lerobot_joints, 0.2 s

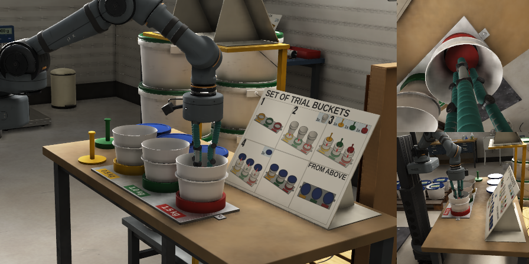R joints 68 -26 52 75 -16 61 -59, 462 -450 98, 1 0 -100, 0 -100 0, 24. Torso joints 802. Base. Camera -443 -1768 606, 54 80 -25, 83 -56 2
{"j1.pos": 67.8, "j2.pos": -26.1, "j3.pos": 52.4, "j4.pos": 74.8, "j5.pos": -16.2, "j6.pos": 61.3, "j7.pos": -58.5, "grip.pos": 19, "t1.pos": 802.3, "forward.pos": 0.0, "left.pos": 0.0, "turn_left.pos": 0.0}

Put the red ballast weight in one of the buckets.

{"j1.pos": 67.8, "j2.pos": -26.0, "j3.pos": 52.6, "j4.pos": 74.8, "j5.pos": -16.2, "j6.pos": 61.4, "j7.pos": -58.6, "grip.pos": 31, "t1.pos": 802.3, "forward.pos": 0.0, "left.pos": 0.1, "turn_left.pos": 0.0}
